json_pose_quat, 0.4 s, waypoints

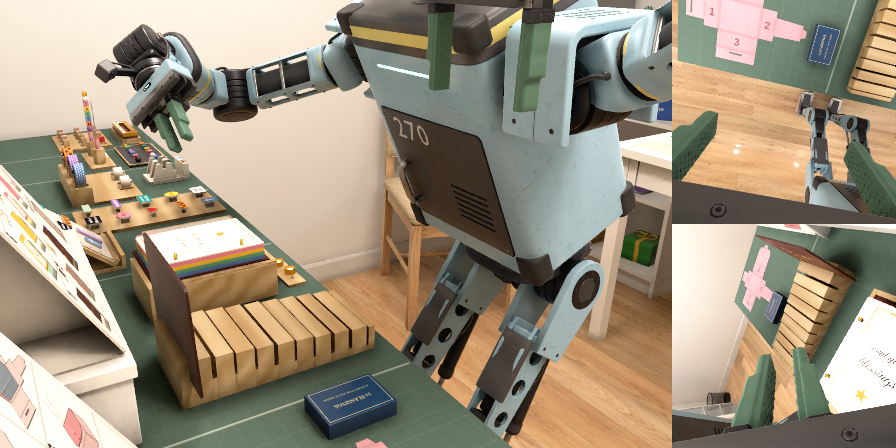R 485 -141 262, -2 84 -54, 58 -43 -69, 17. L 330 353 402, 0 0 -100, 0 -100 0, 110. Base. Camera 738 810 506, -45 -81 -38, -87 49 0
{"right": {"position": [0.485, -0.141, 0.262], "rotation": [0.461, -0.834, -0.270, -0.140], "gripper": 0.017}, "left": {"position": [0.330, 0.353, 0.402], "rotation": [0.001, 1.000, 0.000, -0.002], "gripper": 0.110}, "base": [0.000, 0.000, 0.000]}

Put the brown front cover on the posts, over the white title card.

{"right": {"position": [0.525, -0.041, 0.260], "rotation": [0.331, -0.807, -0.469, -0.140]}, "left": {"position": [0.329, 0.354, 0.402], "rotation": [0.002, 1.000, 0.000, -0.002]}}
